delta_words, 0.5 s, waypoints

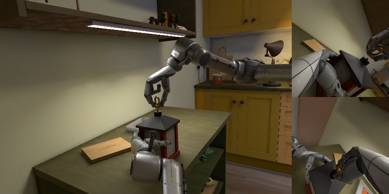R 35 178 772, -4 100 -3, -100 -4 3, 13, tips 16 36 135, 26 66 136, 7 65 135, -11 45 64. L 14 307 737, 59 13 80, 80 0 -60, 104, tips 9 8 132, 25 -119 130, 7 -114 134, -11 -116 130. Base. Camera 409, -1 19 98, 100 6 0

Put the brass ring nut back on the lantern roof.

R down 10 close 13t499503499i499498499m500499499r500500502 L right 0 tipaway 0 close 10t496488501i500511504m499505500r500507502 B500500500
